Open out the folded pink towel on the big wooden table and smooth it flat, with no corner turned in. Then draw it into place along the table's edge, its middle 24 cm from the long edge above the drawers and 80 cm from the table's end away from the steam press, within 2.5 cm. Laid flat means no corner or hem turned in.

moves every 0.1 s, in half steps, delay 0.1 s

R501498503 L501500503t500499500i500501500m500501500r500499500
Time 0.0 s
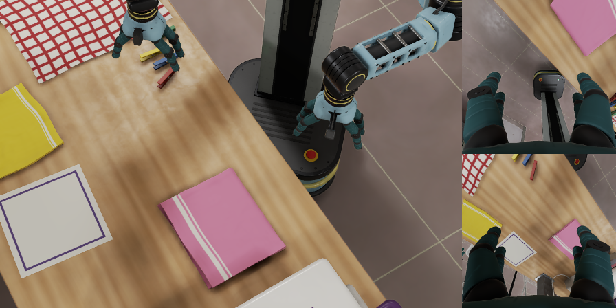C561 R464833498500600500597500475112t519434631i519566631m481566631r481434631e449792572 L561851462500600500403500525111t519566631i519434631m481434631r481566631e622808508

R504506502 L494504499497502503500t500488500i500512500m500512500r500488500
R509516500497500501500 L483514495491506505500t500488500r500488500
R514534493493500501500 L464530487485510509500t500489500i500511500m500511500r500489500
R520548489490500502500 L446544479477516514500t500489500i500511500m500511500r500489500
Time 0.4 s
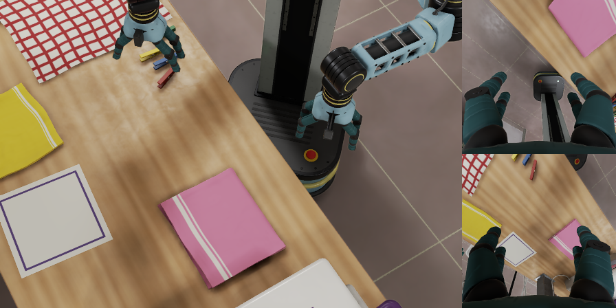C561 R465834498500600500597500475112t519434631i519566631m481566631r481434631e449792572 L560852461499600498403499526094t519555631i519444631m481444631r481556631e621808508

R523560486488502503500 L432556470473520517500t500489500i500511500m500511500r500489500
R524566484485502504500 L425560467470522519500t500489500i500511500m500511500r500489500
R526568485485502504500 L422562468467522521500t500489500i500511500m500511500r500489500
R526570485486500503500 L420562467466522522500t500489500i500511500m500511500r500489500
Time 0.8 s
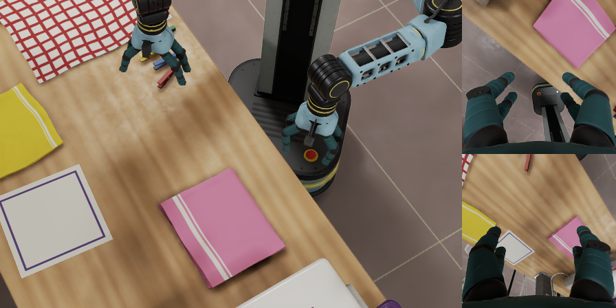C561 R468843495498600493597501474112t519434631i519566631m481566631r481434631e447794573 L549861456490598485407496536069t519542631i519456632m481456632r481544631e619812506

R528570486486500503500 L420562467466524522500t500496500i500509500m500509500r500491500
R527570483486500503500 L420564467466524522500t500496500i500504500m500504500r500495500
R527570483486502503500 L421564466466524522500t500497499i500502499m500502499r500498499
R527570483486502503500 L421564466464522522500t500492498i500509498m500509498r500491498
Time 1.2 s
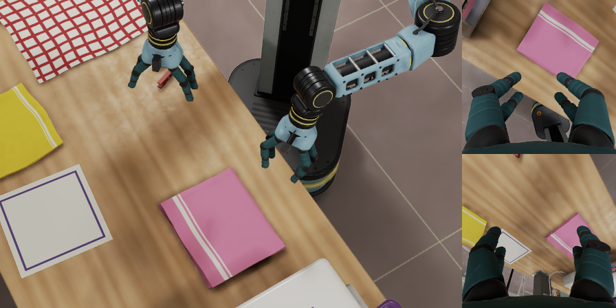C561 R472855493496599486597500474112t519434631i519566631m481566631r481434631e446797572 L536871450476593470413493548052t519534631i519465632m481465632r481534632e616817505

R528570486486502503500e503510484 L423566466465522520500t500497499i500505499m500505499r500495499
R528570486485500504500e501516483 L422566468465524520500t500502500i500500501m500500501r500500501
R528570486485500504500e500522480 L420564467467524521500t500504501i500497501m500497501r500503501
R527570483485500504500e500530476 L421564466466524522500
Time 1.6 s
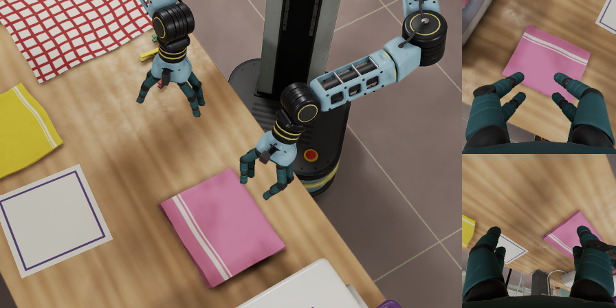C561 R476866490493598479596501473112t519434631i519566631m481566631r481434631e446799570 L523881444463583459420494560045t519531630i519469631m481469631r481531631e611824504

R527570483486500503500 L421564466466524522500
R527570483486500503500 L421566466466522522500
R525562487486500503500e502532475 L430560470468520519500
R522552490488502501500e499534478 L443550475473518517500
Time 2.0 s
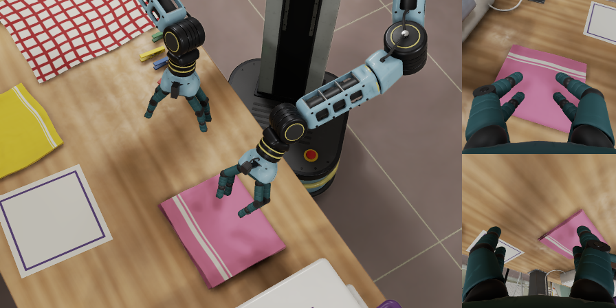C561 R480877486491596472596501473112t519434631i519566631m481566631r481434631e446803566 L510891438449571451429497570049t519533631i519468631m481468631r481532631e604833504

R516536494491500500500e498528484 L462534483479512513500
Re500518489
R507508499497500501500
hold
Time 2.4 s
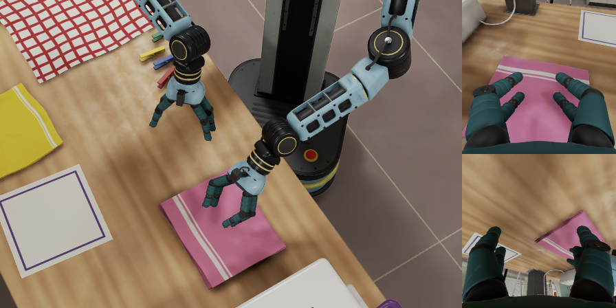C561 R482883485491594468596500472112t519434631i519566631m481566631r481434631e446807563 L504896435442562448433500575049t519533631i519468631m481468631r481532631e597841506

R504498502 L501498503
hold
L501498503
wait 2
R501498503
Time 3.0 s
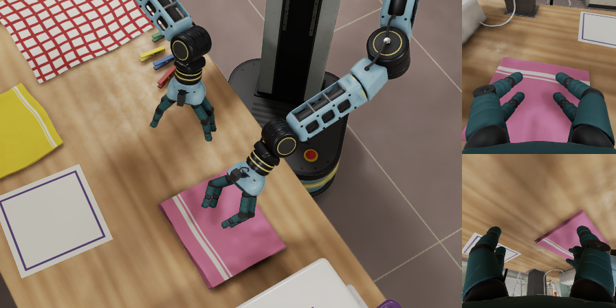C561 R482883485490594467596500472112t519434631i519566631m481566631r481434631e446807563 L504896435441561447433500575049t519533631i519468631m481468631r481532631e596841507

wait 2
L503510503
L503522503
L503540503
L503550503
L503548503
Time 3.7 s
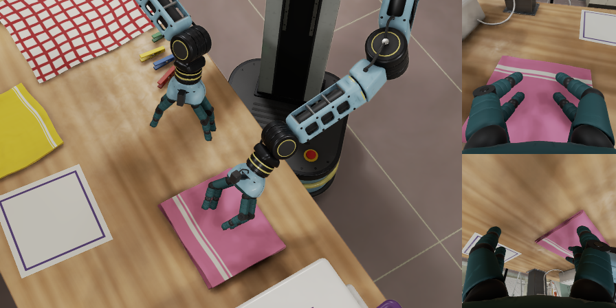C561 R482883485490594467596500472112t519434631i519566631m481566631r481434631e446807563 L504899435441561447433500575049t519533631i519468631m481468631r481532631e595843507

L503542503
L502530505
L502522505
hold
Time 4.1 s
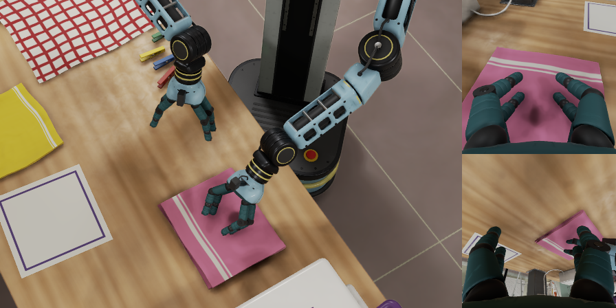C561 R482883485490594467596500472112t519434631i519566631m481566631r481434631e446807563 L503906435441561448433500575049t519533631i519468631m481468631r481532631e593847509

Lr500501500
R502498501 L503506503
hold
hold
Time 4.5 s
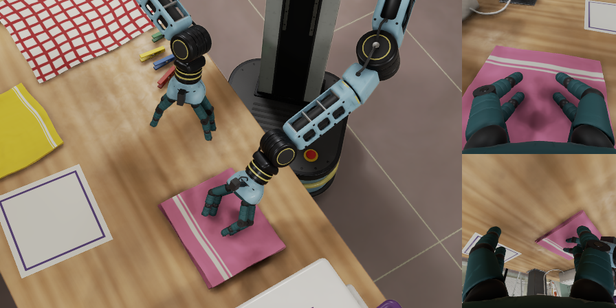C561 R482883485490594467596500472112t519434631i519566631m481566631r481434631e446807563 L503907435441561447433500575049t519533631i519468631m481467631r481532631e592848509

hold
L507504510r500502500
L514504519
L528504536
L542504553
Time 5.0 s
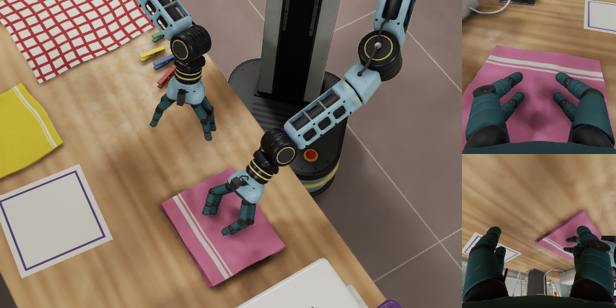C561 R482883485491594467596500472112t519434631i519566631m481566631r481434631e446807563 L504907436441561447433500575049t519533631i519468631m481467631r481532631e593847509

L553504569
L559504576
L561504579
L560504578e589506502
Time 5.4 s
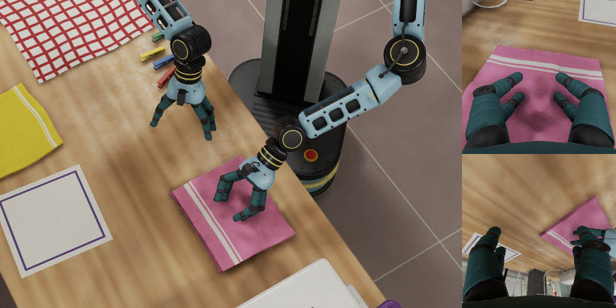C561 R482883485491594467596500472112t519434631i519566631m481566631r481434631e446807563 L511907445441561447433500574049t519533631i519468631m481467631r481532631e607847506

L551504568e575502504
L541502555t500495500i500505500m500505500r500496500e555502504
L528496536e538498503
L514488519t500490500i500511500m500511500r500490500e517494501
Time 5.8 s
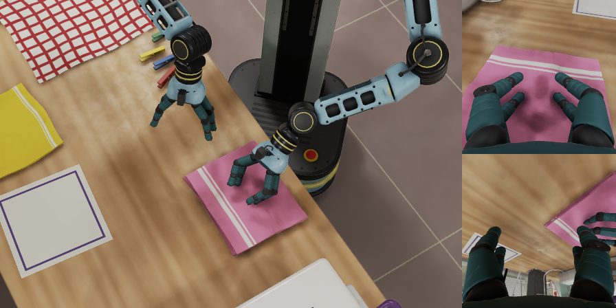C561 R482883485491594467596500472112t519434631i519566631m481566631r481434631e446807563 L519907455441561447433500574044t519530631i519470631m481469631r481531631e619848506

L495476502503502499500t500488500i500512500m500512500r500488500
L475470487503502497500t500489500i500511500m500512500r500488500
L455472474506504492500t500495500i500506500m500506500r500495500
L439480465509504489500t500499500i500501500m500502500r500498500
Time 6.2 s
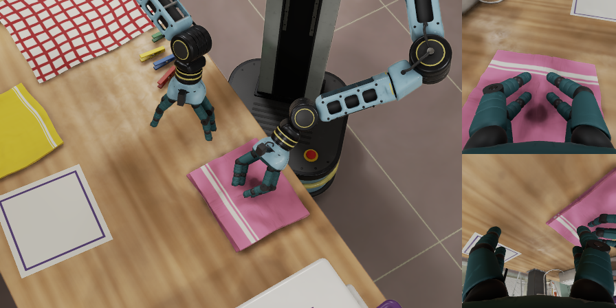C561 R482883485490594467596500472112t519434631i519566631m481566631r481434631e446807563 L518904455441562448434500575019t519518631i519482631m481481631r481519631e620846506

L431484459510506487500t500496499i500506498m500506498r500495499
L429488458510506487500t500499500i500501500m500502500r500498500
L435488463508504491500t500497499i500505499m500505499r500496499
L449490471508504492500t500501500i500499500m500499500r500500501
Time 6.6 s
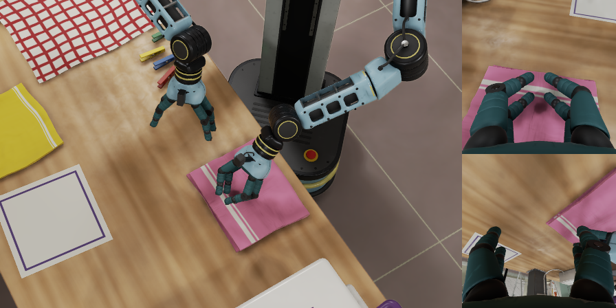C561 R482883485490594467596500472112t519434631i519566631m481566631r481434631e446807563 L507903449445569454436500577014t519515631i519485631m481485631r481516631e606841505

L468492484504502495500
hold
hold
hold
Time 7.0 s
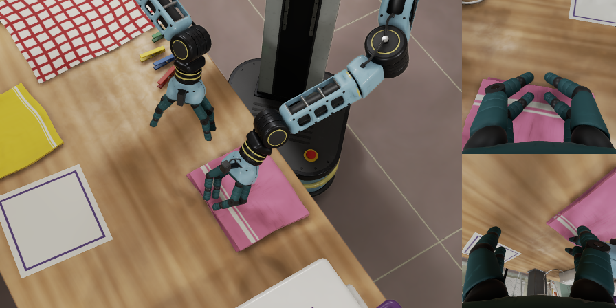C561 R482883485490594467596500472112t519434631i519566631m481566631r481434631e446807563 L502902446446572457437500578015t519516631i519484631m481484631r481516631e595840507

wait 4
L505496504
hold
hold
L505498504
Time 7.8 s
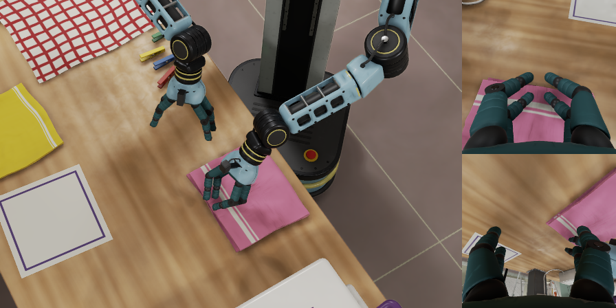C561 R482883485491594467596500472112t519434631i519566631m481566631r481434631e446807563 L502902446446572456437500578015t519516631i519484631m481484631r481516632e595840507

hold
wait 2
L503506503
L504516502
L504526502
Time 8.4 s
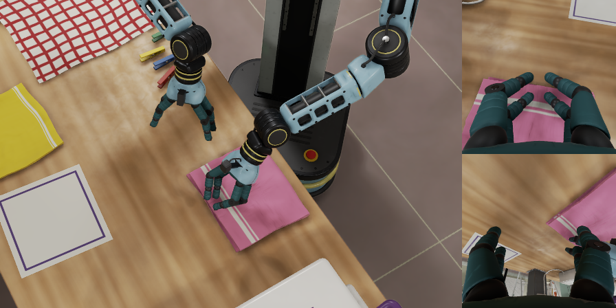C561 R482883485490594467596500472112t519434631i519566631m481566631r481434631e446807563 L502902446446572456437500578015t519516631i519484631m481484631r481516632e596840507

L504530502
L504526502
L505520502
hold
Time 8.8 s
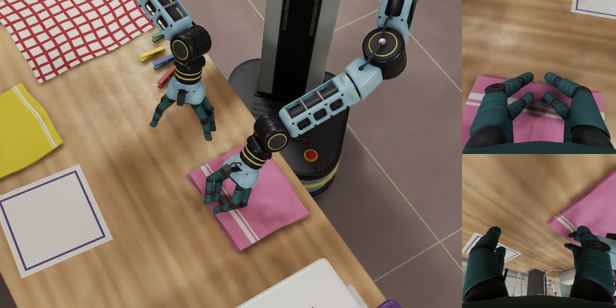C561 R482883485490594467596500472112t519434631i519566631m481566631r481434631e446807563 L502907446446572456437500578015t519516631i519484631m481484631r481516632e595843507

L504506502
Lm500500501
Lt500496501i500504501m500503501r500494500
Lm500504500
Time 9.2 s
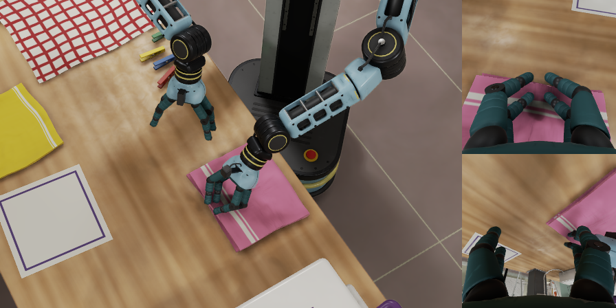C561 R482883485490594467596500472112t519434631i519566631m481566631r481434631e446807563 L502907446446572456437500578015t519516631i519484631m481484631r481516632e594843508

Lt500495500i500504500m500505500r500494499
Lt500494500i500506500m500505500r500493500
Lt500494500i500506500m500505500
Lt500495500i500505500m500506500r500493500
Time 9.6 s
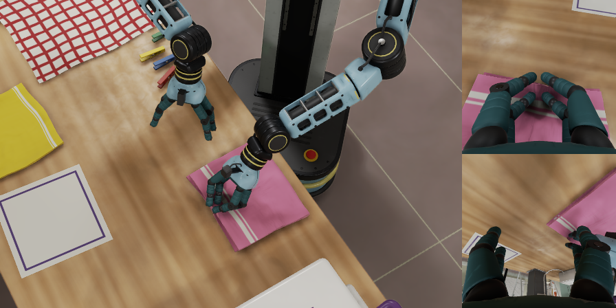C561 R482883485490594467596500472112t519434631i519566631m481566631r481434631e446807563 L502907446446572456437500578003t519509631i519490631m481487632r481512632e594843508

L503502503t500494500i500506500m500507499r500498499
L503498503t500494500i500506500m500502499
L505492504t500494499i500507499
L508478506t500495498i500507497m500509497r500491497
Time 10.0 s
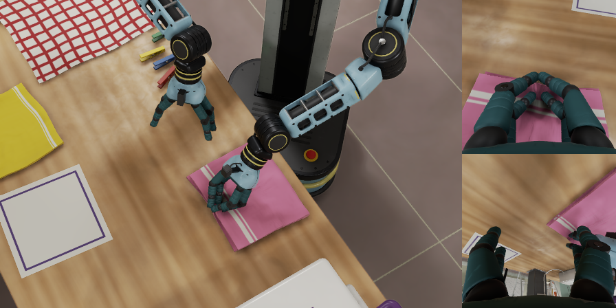C561 R482883485490594467596500472112t519434631i519566631m481566631r481434631e446807563 L502907446446572456437500578000t519505633i519492633m481488632r481511632e595843508

L514462508t500488493i500519490m500520491r500480491
L519446512t500480488i500529481m500530484r500471484
L521438516t500476484i500536474m500535477r500466477
L520440513
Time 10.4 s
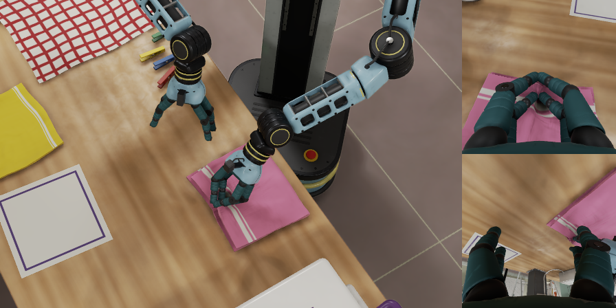C561 R482883485491594467596500472112t519434631i519566631m481566631r481434631e446807563 L504902447446572456437500578000t519503631i519494632m481491631r481507631e598840506

L519452512
L513468510
hold
hold
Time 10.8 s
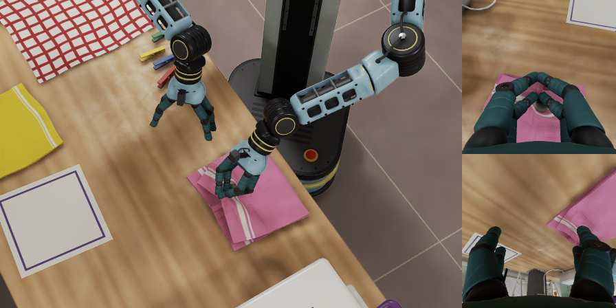C561 R482883485490594467596500472112t519434631i519566631m481566631r481434631e446807563 L506895448446572456437500578000t519503631i519494632m481491631r481507631e603835505

hold
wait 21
L504496502
L512484507
L524468515501500498500
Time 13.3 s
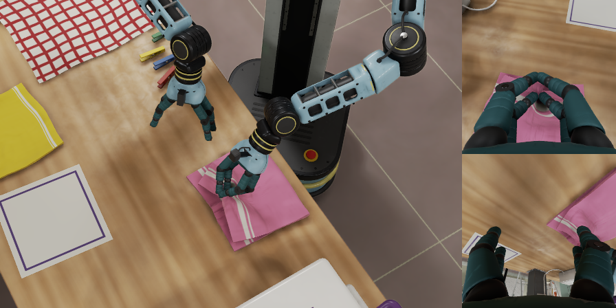C561 R482883485490594467596500472112t519434631i519566631m481566631r481434631e446807563 L507894448446572456437500578000t519503631i519494632m481491631r481507631e604835504

L544448528503500497500
L563434536505500493500
L578432547509500489500
R504500500 L589436552514500484500
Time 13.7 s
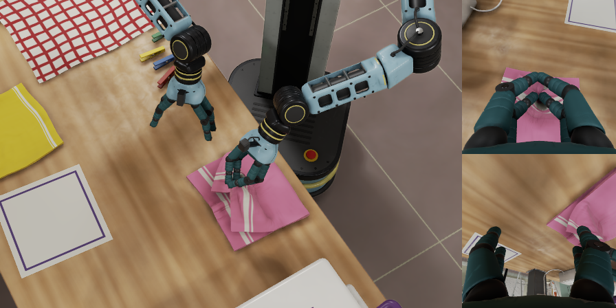C561 R482883485491594467596500472112t519434631i519566631m481566631r481434631e446807563 L513887452447574457437500578000t519503631i519494632m481491631r481507631e611831504

R519502486496498500500 L595448557517500481500
R534504471490498502500 L600462561518500479500
R553510453486496503500 L604478563518502479500
R568516440483494504500 L605492564518500479500e578476521
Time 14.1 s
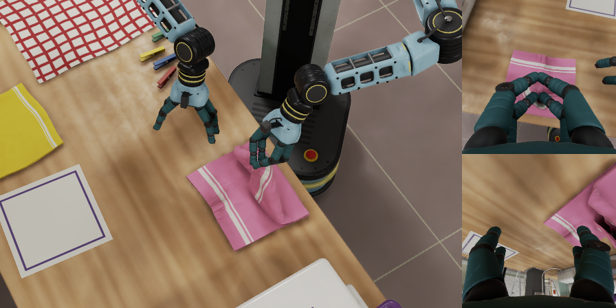C561 R485883482490593465596500473112t519434631i519566631m481566631r481434631e447807562 L528879461455581463437500578000t519503631i519494632m481491631r481507631e623823505

R579526430481492505500 L605506564518500479500e571482522
R587534425478492506500e564534428 L604520563518500479500e568488525
R591542422476492505500e566552429 L600534561518502479500
R592548420474492504500e567568431 L595548557518502479500
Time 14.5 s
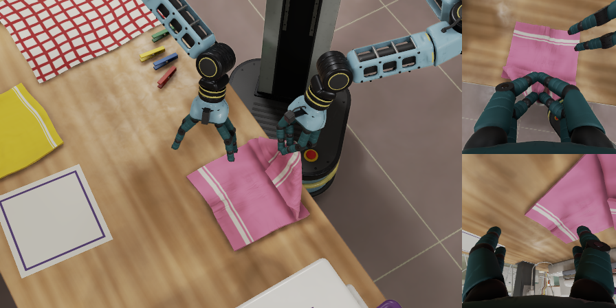C561 R496887471489589456597500476112t519434631i519566631m481566631r481434631e456809552 L544880470463588470437500578000t519503631i519494632m481491631r481507631e636820508

R589550421474492504500e568576438 L588562554519500478500
R585552426476492505500e566582448 L581574549517500477500
R575550434479492504500e562582457 L568580543515500480500
R563548447481494503500e553578469 L555582535514500484500
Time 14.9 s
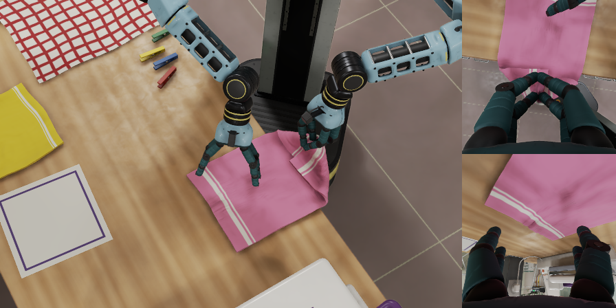C561 R510895458489583445598500480112t519434631i519566631m481566631r481434631e466820542 L558890478473594478437500578000t519503631i519494632m481491631r481507631e644822512

R541554466e539576480 L537578525509500489500e504520500
R523560482e524574491 L525576518506500492500e498528495
R507556494496498500500e512568497 L516570514
R500546500e506552501 L512568512503500497500
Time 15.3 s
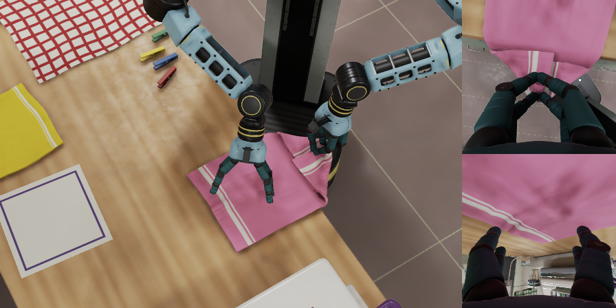C561 R517904452489579440598500482112t519434631i519566631m481566631r481434631e473832538 L564902482479596483437500578000t519503631i519494632m481491631r481507631e646825512

R499530502e504534502 L510568511503500497500
L511566509
L510558507501500498500
L508546508501500498500
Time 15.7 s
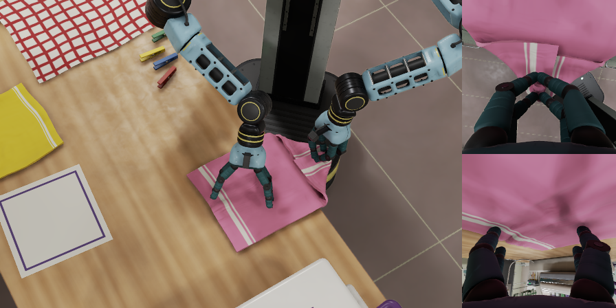C561 R517908452489579439599500483112t519434631i519566631m481566631r481434631e474838538 L566913483480597485437500578000t519503631i519494632m481491631r481507631e645830512

L504528506
hold
hold
hold
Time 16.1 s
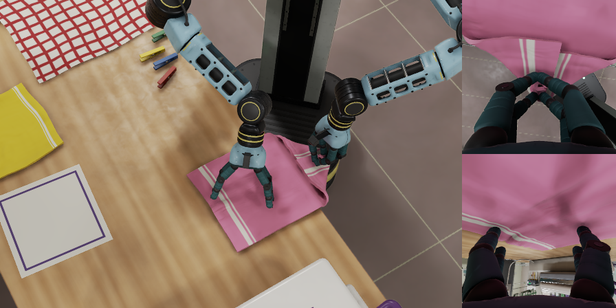C561 R517908452489579439599500483112t518434631i519566631m481566631r481434631e474838538 L567918484481597485437500578000t519503631i519494632m481491631r481507631e644832511

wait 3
Ri500501500 L497500501
hold
hold
L497498501
hold
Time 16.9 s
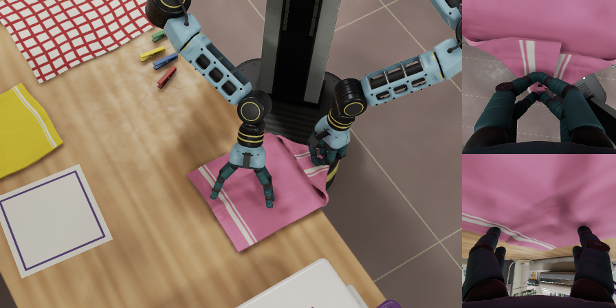C561 R517908452489579439599500483112t518434631i519567631m481566631r481434631e474838538 L567918483481597485437500578000t519503631i519494632m481491631r481507631e644832511

Ri500499500
Rt501501500
hold
hold
Ri500499500
hold
hold
Rt500501501i500498501
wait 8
Ri500498501
hold
hold
hold
hold
hold
Rt500501500
Lt500478486i500535475m500533477r500467477
L501500503t500492494i500520487m500519489r500481489
L503498503t500522502i500486500m500487501r500514501
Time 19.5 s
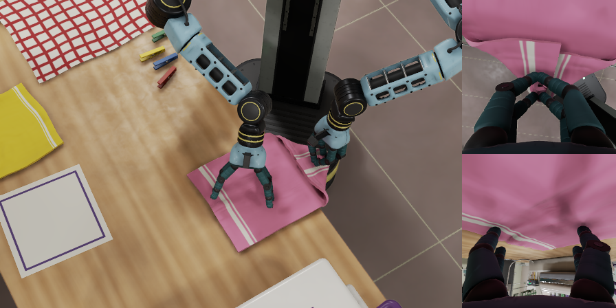C561 R517908452489579439599500483112t519434631i519566631m481566631r481434631e474838538 L567918483481597485437500578000t519503631i519494632m481491631r481507631e644832511

L507498505t500541501i500467501m500463501r500538501
L508494508i500459501m500458500r500543500
L511488509t500526498i500468499m500470498r500531498
L513480510m500487498r500514498
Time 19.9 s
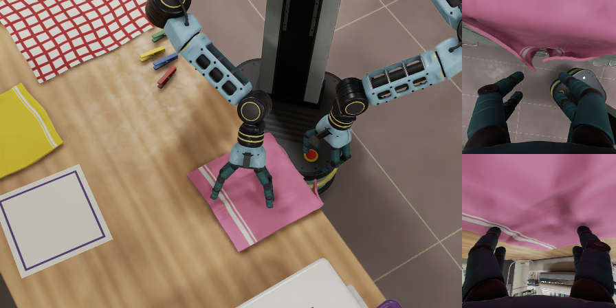C561 R517908452489579439599500483112t519434631i519566631m481566631r481434631e474838538 L568918484481597485437500578061t519541633i519463633m481459633r481541633e645832511

L513466510
R497500501i500497501 L509456508r500501500
R491500500 L498450504
R482500496 L486446496
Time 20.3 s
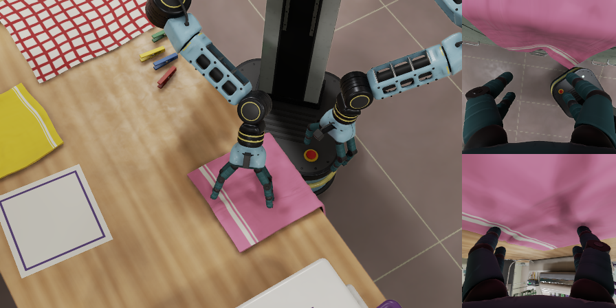C561 R517908452489579439599500483112t519434631i519566631m481566631r481434631e474838538 L570913485481597485437500578080t519549631i519452631m481452631r481549631e648831513

R462500488 L468438488
R442500479 L452428481
R425500472 L433438473e440472472
R415500469t500499500i500498500 L418456468
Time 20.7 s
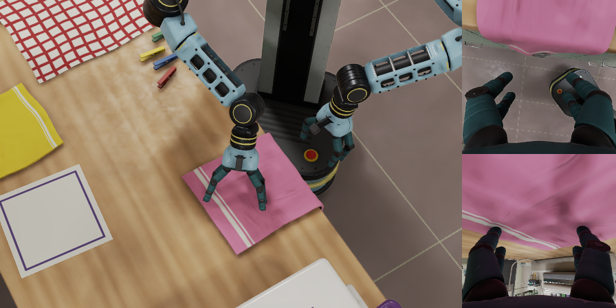C561 R511908450489579439599500483112t519435631i519565631m481566631r481434631e472838539 L565903483481597485437500578080t519549631i519452631m481452631r481549631e646827512

R408500466 L407480464500498500500
R406500465i500499501 L399496460
R407500468i500499501 L396506459
R406500470i500499501 L394510458497498501500
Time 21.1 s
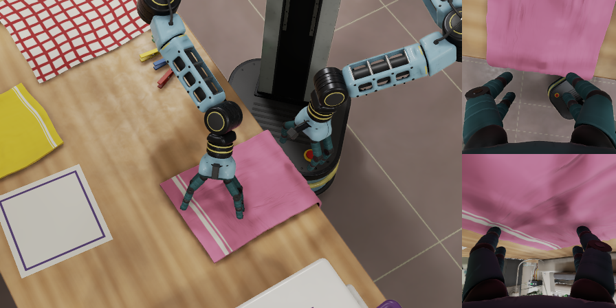C561 R497909444490579440599500483112t518434631i519566631m481566631r481434631e468839540 L551900477482597486437500578080t519549631i519452631m481452631r481549631e634825507

R405500472 L393512455497498501500
R405500472 L392512457497496501500
R407500473 L393512455
R415500476 L397512457
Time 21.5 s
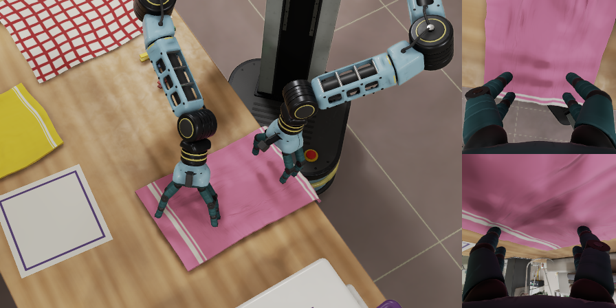C561 R483909439490579440599500483112t518434631i519566631m481566631r481434631e466840542 L534902470482597485436500577080t519549631i519452631m481452631r481549631e616828504

R432500481 L411512463499498502500
R451500487 L430510471
R473500492 L455506483
hold
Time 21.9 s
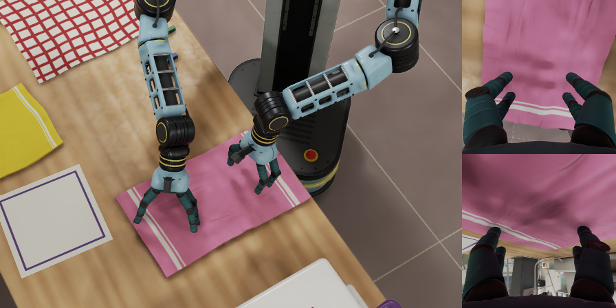C561 R472909436490579439599500483112t518434631i519566631m481566631r481434631e466842542 L520903464482597485435499576080t519549631i519452631m481452631r481549631e599832505

hold
Rt501500500
hold
L501500503
L503502503
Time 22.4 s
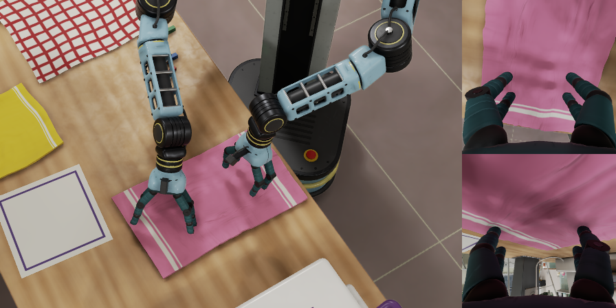C561 R471908436490579439599500483112t519434631i519566631m481566631r481434631e467842542 L518904463481597485435500576080t519549631i519452631m481452631r481549631e595833506

L507508503
L513516506
L517526505
Ri500497500 L516532507
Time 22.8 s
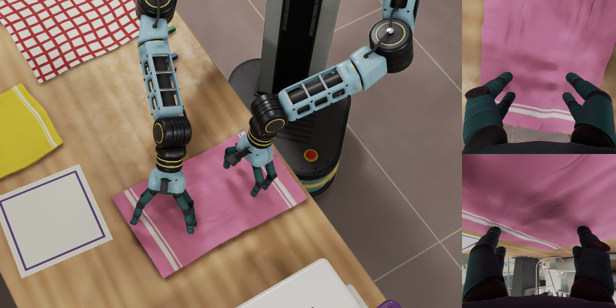C561 R471908436489579439599500483112t519434631i519566631m481566631r481434631e467842542 L519905464481597484435500576080t519549631i519452631m481452631r481549631e596834506

Rt500499499 L513530506
R503500503 L507522503t500504500i500495500m500496500r500504500
R499500506 L504512506
R494500508i500499501 L500506511
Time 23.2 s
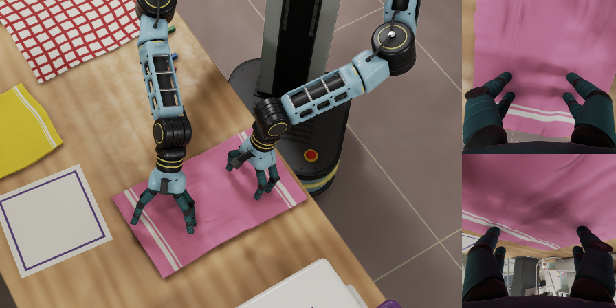C561 R471909435489579439599500483112t519433631i519565631m481566631r481434631e467842542 L521910464481597485435500576084t519551631i519450632m481450631r481550631e598836506

R486498516 L489502519m500497500
R477498523 L480502526r500502500
R467500529t500500501 L469502532m500498500r500503500
R461500533e463488521 L462502536r500503499
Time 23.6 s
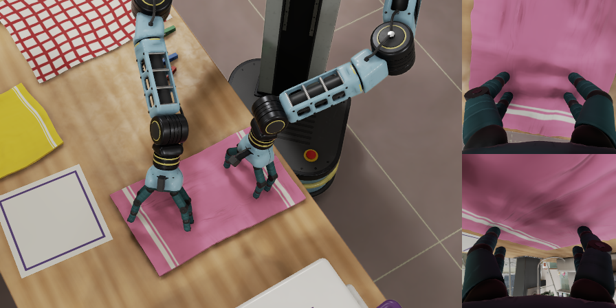C561 R469908438489579439599500483112t519433630i519566631m481566631r481434631e464842543 L519910466481597484435500576088t519552631i519447632m481447631r481551632e597836506

R458500536 L460502537r500504499
R459500534 L458502536m500499499
R463500530 L464502532r500504499
R470500524 L471502527500500500500
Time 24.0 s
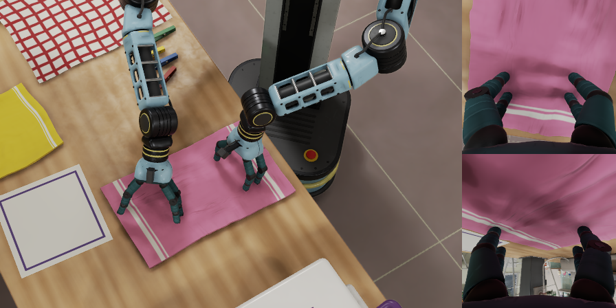C561 R462908443489579439599500483112t518434632i519566631m481566631r481434631e458840547 L513910471482597484435500576089t519552631i519447632m481446631r481552631e593836507

R482500516t500500499 L481500518r500504500
Ri500497502 Lr500503500
R498500505t501500499 L498500505m500500501
hold
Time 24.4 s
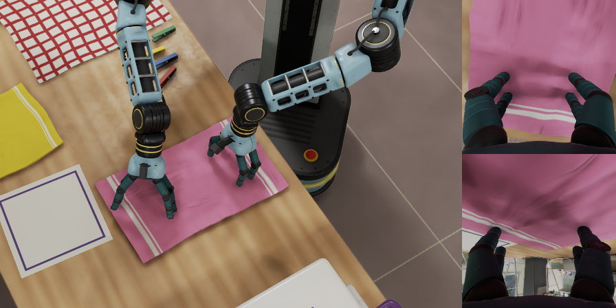C561 R459908445490579439599500483112t518435631i519567631m481566631r481434631e454839550 L510910474482597484435500576089t519552631i519447632m481447630r481554631e590836508

Rt501499500 Lm500501501
Lm500501500
Ri500497501 Lr500501500
R502494501 L501496503
R501486503 L501488503t500503500i500497500m500497500r500504500
R501470512t500499500 L508472501
